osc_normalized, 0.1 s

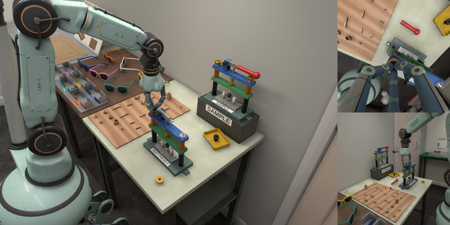R 346 -74 202, 0 0 -100, -2 -100 0, 4, tips 0 -10 146, 9 4 146, -9 5 146. Base. Camera -127 -754 813, 50 61 -61, 78 -63 0

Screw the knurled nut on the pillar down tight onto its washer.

[0.000, 0.000, 0.000, -0.001, -0.002, -0.351, 0.87, 0.000, 0.000, 0.000, 0.006, 0.005, 0.006, -0.008, 0.005, 0.004, 0.000, 0.000, 0.000]
